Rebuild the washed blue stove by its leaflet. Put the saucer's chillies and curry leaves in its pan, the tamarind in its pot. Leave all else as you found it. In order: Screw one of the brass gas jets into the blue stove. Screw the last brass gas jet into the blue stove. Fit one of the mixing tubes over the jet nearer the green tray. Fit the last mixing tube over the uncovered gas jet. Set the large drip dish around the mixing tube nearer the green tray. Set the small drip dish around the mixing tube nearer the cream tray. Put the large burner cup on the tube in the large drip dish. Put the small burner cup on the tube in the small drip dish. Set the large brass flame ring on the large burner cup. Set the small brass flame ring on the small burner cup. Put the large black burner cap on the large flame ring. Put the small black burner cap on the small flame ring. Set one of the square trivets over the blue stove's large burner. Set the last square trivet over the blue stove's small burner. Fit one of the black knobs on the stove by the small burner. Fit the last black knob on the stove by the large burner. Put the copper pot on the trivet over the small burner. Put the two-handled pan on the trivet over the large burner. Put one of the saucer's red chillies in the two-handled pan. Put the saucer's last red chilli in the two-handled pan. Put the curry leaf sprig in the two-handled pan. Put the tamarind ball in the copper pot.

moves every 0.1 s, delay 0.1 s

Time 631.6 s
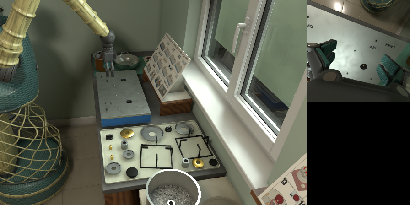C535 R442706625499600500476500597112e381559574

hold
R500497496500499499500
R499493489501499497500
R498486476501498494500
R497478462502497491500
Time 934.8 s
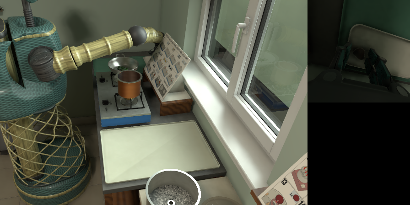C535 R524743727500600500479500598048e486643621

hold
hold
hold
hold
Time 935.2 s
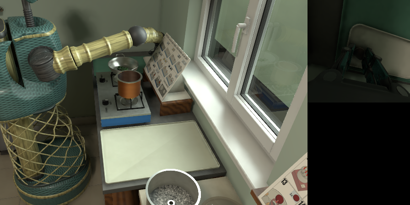C535 R524743727500600500479500598030e486643621

hold
R500491500
R499481499
R497464496e499480489
R493451491e499471482
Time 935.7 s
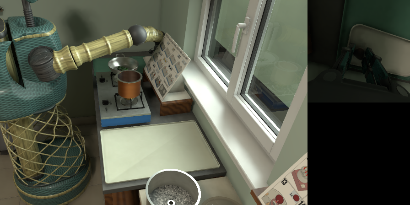C535 R524739727500600500479500598030e485640620

R486446482e498461473
R478450473e497457466
R472457465e497459458
R468463460e497462454
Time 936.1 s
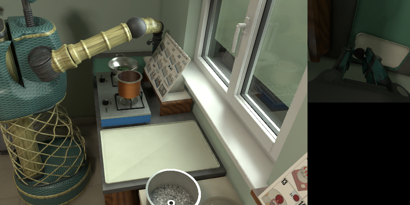C535 R518718719500600500479500598030e485625609

R466467457e495465452
R466468456e493467452
R467470454e492471451
R469471453e491473450
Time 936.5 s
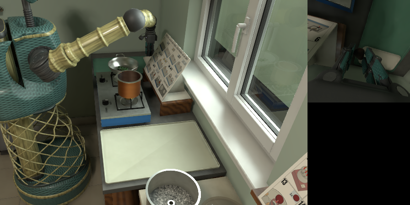C535 R504704702501600501479500598030e482609589

R471473450e490477448
R473473448e488480446
R477475446e487485444
R480477444e486489442
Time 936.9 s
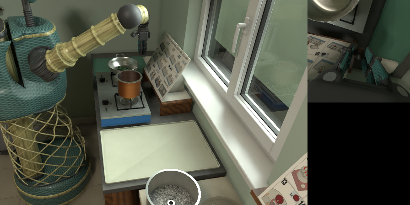C535 R492692681501600501479499598030e478599567

R483479443e486493441
R486480441e484497439
R489482439e483502437
R491484439e482508437
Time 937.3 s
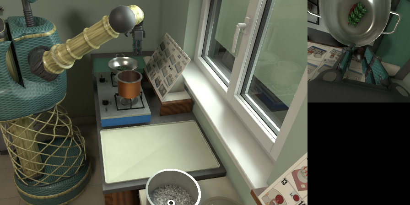C535 R485682656500600501479499598030e471595540

R493485439e481512437
R494486439e479517438
R495485437e477521438
R495486437e475527438
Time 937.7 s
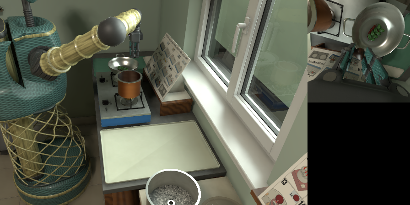C535 R481676631500600501479499598030e463600513

R495486438e475531441
R495486438e474537443
R494486438e474541447
R494490440e477548452
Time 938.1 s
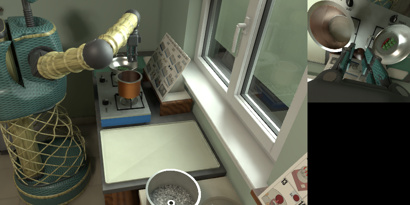C535 R479669601500600501479499598030e449619480

R496503451e487553464
R498517465e493550474
R499522481
R499519493
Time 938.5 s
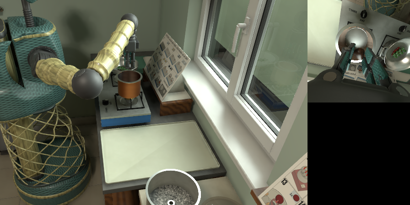C535 R477671583500600501479499598030e445636469

R499511499
hold
hold
hold
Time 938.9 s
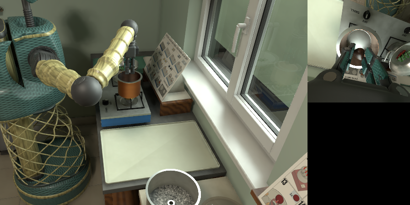C535 R477676581500600500479500598030e444640468

R500506500
R500514500
R501524500
R500531500
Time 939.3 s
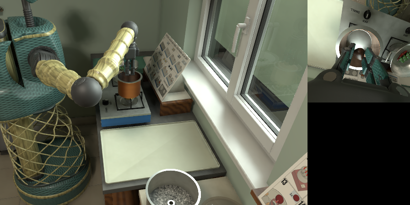C535 R477680581500600500479500598030e445643467

R500535501
R500534501
R499534501
R499531500500500499500
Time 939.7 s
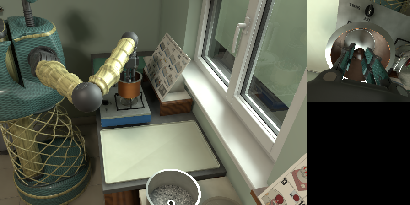C535 R477695581499600500479500598030e445648466

R500523500
R499515501
R499510501
R499508500
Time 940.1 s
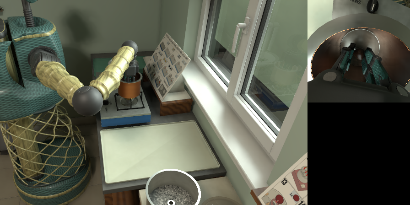C535 R477704581500600500479500598030e445650465

R500505500
hold
hold
hold
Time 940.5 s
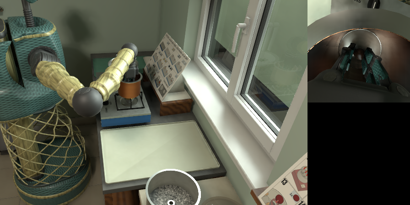C535 R477706581500600500479500598030e445651465

R499499500500500500510
hold
hold
R500499501
hold
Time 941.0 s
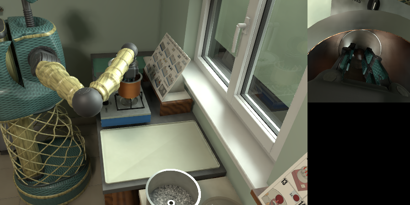C535 R477706581500600500479500598030e445651465

hold
hold
hold
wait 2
R500492501
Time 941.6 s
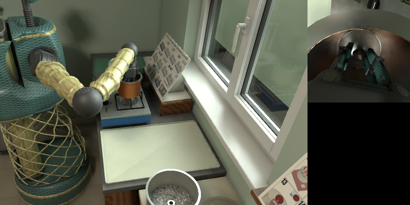C535 R477706581500600500479500598040e445651465

R500482501
R499469501
R499459500e499489501
R499455500e500487503
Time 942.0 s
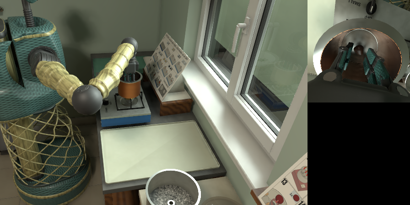C535 R477696581500600500479500598040e445649465

R499455501e501483505
R498455503
R494457506500500500540
R482465518500500500540
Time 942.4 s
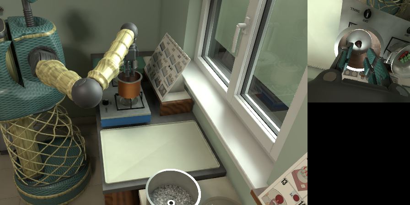C535 R476675582500600501479500598046e445639468

R470474530499500500540
R463481538499500501532
R463485538e508461525
R471490528
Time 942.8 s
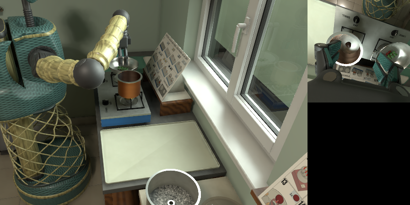C535 R464667594500600499479501598101e446625475

R481495518
R491497509
R497499503501500500500
hold
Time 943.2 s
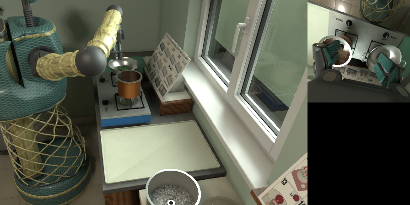C535 R457664600500600499479501598100e448616481

hold
hold
hold
hold
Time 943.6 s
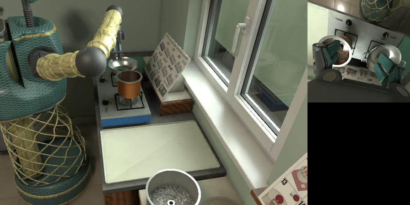C535 R457664600500600500479500598100e448616481

hold
hold
hold
hold
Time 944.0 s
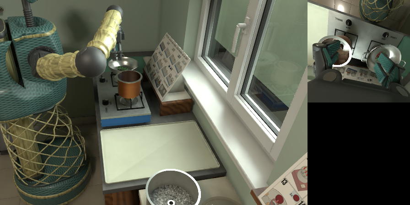C535 R457664600500600500479500598100e448616481

hold
hold
hold
hold
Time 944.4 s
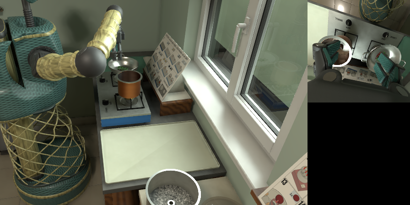C535 R457664600500600500479500598100e448616481

done
